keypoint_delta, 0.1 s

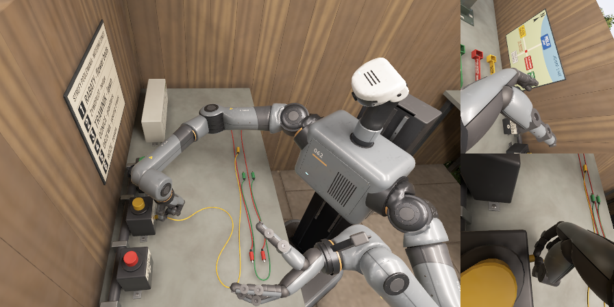R -172 885 496, -22 91 -36, 52 42 74, 0, tips 15 38 108, 24 52 109, 6 45 64, -14 43 56. L 70 516 211, -92 -8 38, 38 -39 84, 96, tips 17 13 122, 29 -106 123, 6 -107 125, -18 -107 121. Base. Camera 931, 5 73 68, 100 -6 0

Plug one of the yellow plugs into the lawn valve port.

R500500500500500500500500500t502502498i500500498m500499505r500499505 L501500500 B500500500
